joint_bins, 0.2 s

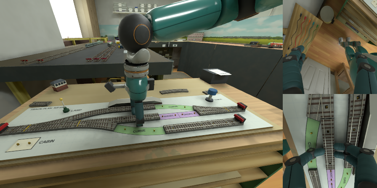R joints 68 68 -75 122 73 -76 106, 366 -226 24, 1 -1 -100, 82 -58 2, 20, tips 0 -21 130, 12 17 131, -12 17 131. L joints 98 115 -60 127 122 -102 124, 272 377 342, 0 0 -100, -9 -100 0, 126, tips 0 75 145, 12 -74 147, -12 -74 147. Torso joints 475. Base. Head -43 30. Camera 174 -62 255, 64 -59 -49, -68 -73 0

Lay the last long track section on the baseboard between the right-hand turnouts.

127 127 128 127 127 128 128 10 128 128 128 128 128 128 128 128 128 128 128 128 128 128 128 128 255 128 128 128 128 128 128 128 128 128 128 128 128 128 128 128
